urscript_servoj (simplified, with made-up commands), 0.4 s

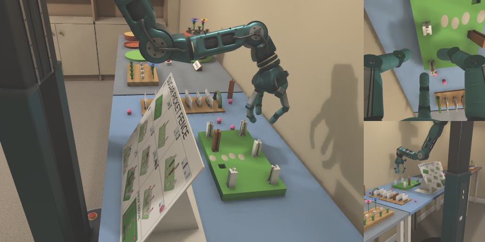R joints -5 22 82 -23 -71 -144, 560 1 149, 0 0 -100, -87 50 0, 48, tips 0 -32 152, 28 16 152, -28 16 152. Torso joints 822. Base. Camera 291 -737 559, 3 86 -51, 100 -1 5
servoj([-0.0885, 0.3789, 1.4329, -0.4032, -1.2397, -2.5146])
rq_move(172)
set_thumb([0.000, -0.032, 0.152])
set_index([0.028, 0.016, 0.152])
set_middle([-0.028, 0.016, 0.152])
set_torso([0.822])
set_base([0.000, 0.000, 0.0000])

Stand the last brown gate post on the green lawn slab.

servoj([-0.0889, 0.3760, 1.4373, -0.4028, -1.2408, -2.5146])
rq_move(171)
set_index([0.028, 0.017, 0.152])
set_middle([-0.028, 0.017, 0.152])
set_base([0.000, 0.000, 0.2154])
